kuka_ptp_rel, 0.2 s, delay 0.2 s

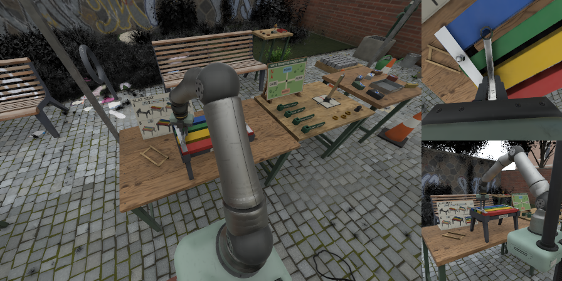R joints 5 37 12 92 -9 52 39, 600 35 268, 0 0 -100, -47 -88 0, 13. Torso joints 572. Camera 6 120 862, 62 -25 -75, -37 -93 0

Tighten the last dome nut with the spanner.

PTP_REL {A1 -0.97, A2 -1.27, A3 -2.82, A4 2.00, A5 2.48, A6 -1.07, A7 8.80}
GRIP(0.1)
